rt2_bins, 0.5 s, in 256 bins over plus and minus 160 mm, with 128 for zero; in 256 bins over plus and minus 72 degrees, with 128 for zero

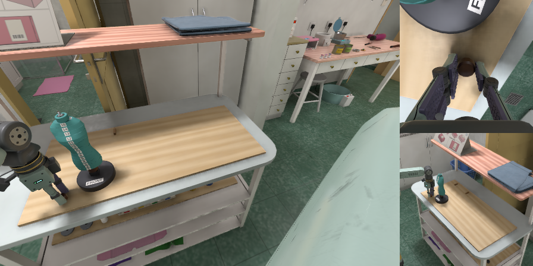R 736 59 35, 0 0 -100, -100 6 0, 27. Base. Head -43 40. Camera 218 -58 543, 56 -52 -64, -68 -73 0

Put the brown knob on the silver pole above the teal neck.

0 128 128 138 128 128 128 254 128 128 128 128 128
